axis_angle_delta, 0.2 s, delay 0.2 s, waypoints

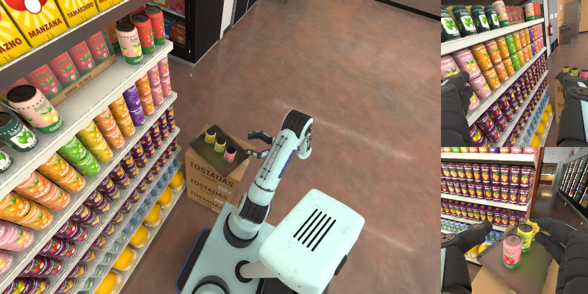R 199 -579 1074, 95 26 -17, 26 -97 0, 78, tips 0 -51 176, 15 49 178, -15 49 178. L 411 325 1431, 61 -78 -14, -79 -59 -19, 152, tips 0 92 177, 15 -91 178, -15 -91 178. Camera 168 130 2042, 15 -52 -84, -89 -44 11

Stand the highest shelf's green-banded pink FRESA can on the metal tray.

done
